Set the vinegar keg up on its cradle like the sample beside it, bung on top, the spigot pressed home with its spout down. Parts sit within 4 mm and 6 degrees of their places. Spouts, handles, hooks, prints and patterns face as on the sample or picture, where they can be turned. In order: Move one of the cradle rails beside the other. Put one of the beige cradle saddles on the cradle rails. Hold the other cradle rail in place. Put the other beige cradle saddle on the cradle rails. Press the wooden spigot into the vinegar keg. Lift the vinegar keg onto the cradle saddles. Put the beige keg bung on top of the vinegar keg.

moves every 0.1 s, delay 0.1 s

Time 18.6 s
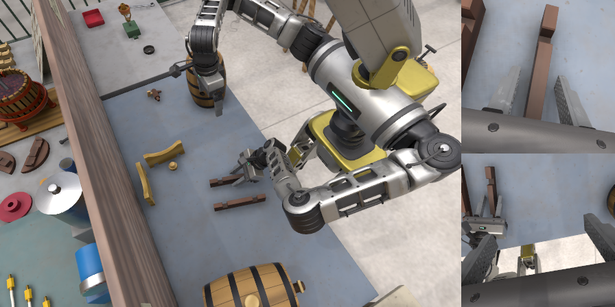C560 R480659386499600499453500588089e494613457 L497726353437576487480500598042e539651297

R461531494498500504468 L509463494500499498503
R458533494497500505500 L521470488500500498500
R458534494497500505500e493509491 L533481481500500498500
R459534493498500505500e492507488 L539491477501500497500
R458535493498501505500 L540497476501500497500
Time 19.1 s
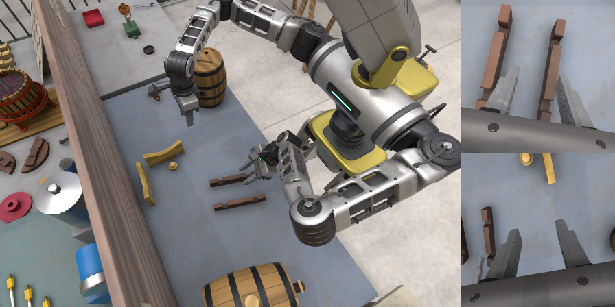C560 R458677382492600495453500588042e490619453 L509711347439579488480500598045e540640288

R459536493497501505500 L539503476500499497500
R460537494497500506500 L536507478500499497500
R462538494497500506500 L525513483
R466539494497500505500 L513518489500500498500
R476536496498500504500 L505513495
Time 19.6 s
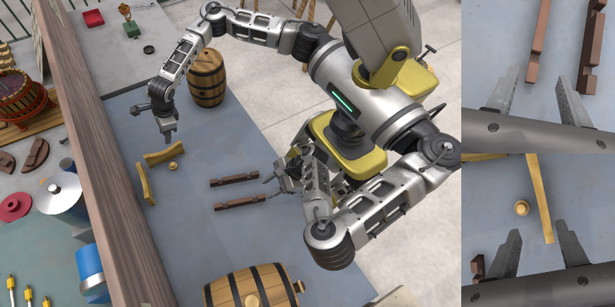C560 R437697378483598491454500589042e485626444 L526715336443581488480500598045e547641277

R487530498498500504500e496511490
R495517499
R498505500 L500500500
hold
hold
R500511499 L497509499
